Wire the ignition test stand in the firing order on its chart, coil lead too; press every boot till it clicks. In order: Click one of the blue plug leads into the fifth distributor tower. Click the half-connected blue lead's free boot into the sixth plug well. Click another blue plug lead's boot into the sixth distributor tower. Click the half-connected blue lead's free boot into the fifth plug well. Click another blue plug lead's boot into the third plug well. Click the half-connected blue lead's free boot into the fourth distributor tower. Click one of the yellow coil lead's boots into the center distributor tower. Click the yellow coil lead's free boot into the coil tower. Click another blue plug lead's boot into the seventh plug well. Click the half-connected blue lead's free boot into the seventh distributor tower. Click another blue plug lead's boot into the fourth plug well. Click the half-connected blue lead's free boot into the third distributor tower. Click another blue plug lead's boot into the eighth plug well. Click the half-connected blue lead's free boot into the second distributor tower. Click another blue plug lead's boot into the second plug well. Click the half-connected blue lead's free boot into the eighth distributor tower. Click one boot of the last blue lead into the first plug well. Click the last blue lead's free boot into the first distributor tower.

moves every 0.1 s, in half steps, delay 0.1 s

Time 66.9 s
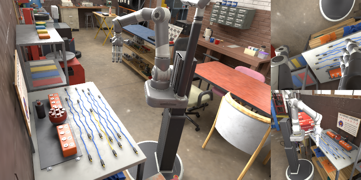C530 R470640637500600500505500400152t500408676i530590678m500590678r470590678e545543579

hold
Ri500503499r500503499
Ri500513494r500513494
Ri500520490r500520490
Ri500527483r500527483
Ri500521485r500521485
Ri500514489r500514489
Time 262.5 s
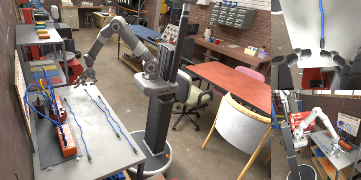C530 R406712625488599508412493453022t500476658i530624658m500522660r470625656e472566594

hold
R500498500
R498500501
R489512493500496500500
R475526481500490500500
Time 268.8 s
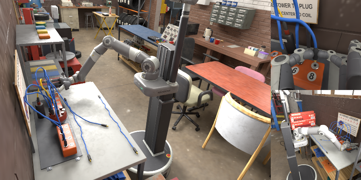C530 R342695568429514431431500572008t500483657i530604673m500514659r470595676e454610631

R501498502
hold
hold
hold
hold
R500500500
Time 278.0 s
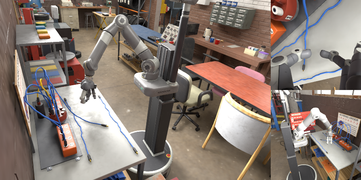C530 R425698532491597479515523596021t500476658i530620661m500521660r470623659e473567607

R589516424530498488500i500503497e470516411
R589522422524502490500
R590528421520504490500
R579532431513508488500
R563536447506514486500
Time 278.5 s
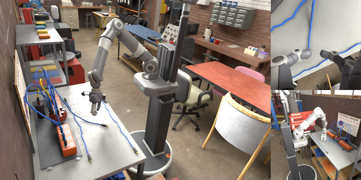C530 R450704511502600502517498598021t500476658i530624657m500521660r470623659e467572581

R543540463503516482500
R526540477501514483500e462550487
R511524488499510490500e471536503
hold
hold
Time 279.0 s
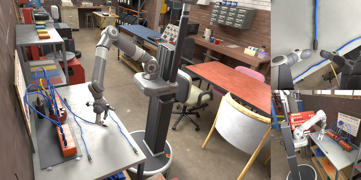C530 R458713504515599503529493595021t500476658i530625657m500521660r470623659e461581577

R502500499
R500504500
R499518503
R499532504499498498500
R499536504
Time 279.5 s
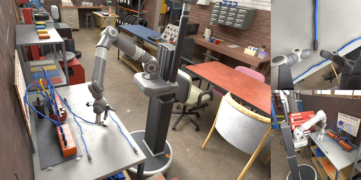C530 R459715504515599503529493596021t500476658i530625657m500521660r470623659e459583576

R499532503
R501524502
R500520500
R502516499
R502514499
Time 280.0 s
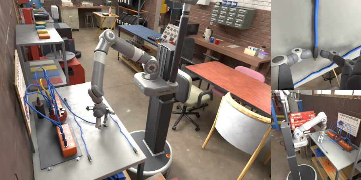C530 R458723505516599503528493596021t500476658i530625657m500521660r470623659e457587574

hold
hold
Rt500503501m500496500r500502498
Rt500504501m500495500
hold
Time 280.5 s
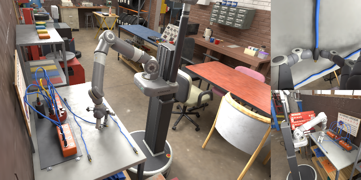C530 R459724504515599502528494596016t500479657i530625657m500518660r470622659e457588574

Rt500503501m500495500
Rt500503501m500499500
Rt500500499i500499501m500496498
Rt500506496i500494505m500487492r500499500
Rt500511493i500493506m500478486r500496504
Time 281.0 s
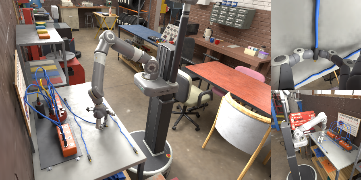C530 R459724504515599502528494596010t500481656i530623658m500515659r470621661e457588574

Rt500512493i500492506m500478486r500493506
Rt500514494i500492506m500478487r500493505
Ri500492506r500493505
Ri500492505m500478487r500493504
Rt500513493i500492505r500493504
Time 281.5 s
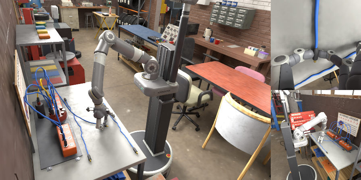C530 R459724505515599503528493596008t500483656i530614665m500514659r470610669e457588574

Ri500507494r500509493
Ri500513489r500514490
Ri500513489m500477486r500514490
Ri500507494r500511491
Ri500501500
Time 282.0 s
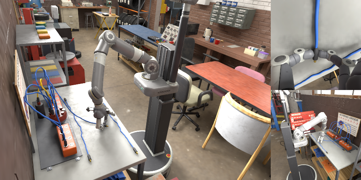C530 R459724505515599503528493596008t500483656i530626655m500514659r470623659e457588574

hold
Ri500500501
hold
hold
hold
R500476500500498500500
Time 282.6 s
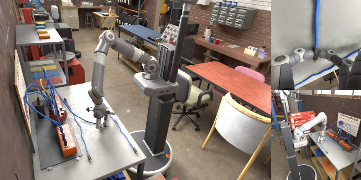C530 R459724505515599503528493596008t500483656i530625657m500514659r470626656e457588574

R500446500499496503500
R500420500499496504500
R500402500500494506500
R500386500500490513500
R500376500502488518500e557432534
